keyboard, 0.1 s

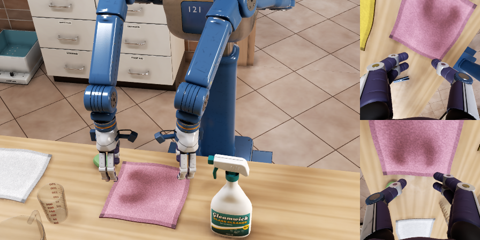R -237 1028 985, 2 99 -10, -10 -10 -99, 55, tips 0 -37 145, 12 35 146, -12 35 146. L -40 987 946, -14 99 0, -19 -3 98, 47, tips 0 33 145, 12 -31 146, -12 -31 146. Camera 1113, -3 66 75, 100 5 0

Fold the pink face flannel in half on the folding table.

R> d2 f5 s1 e1 l1 z2 L> a3 f12 k1 e4 z10
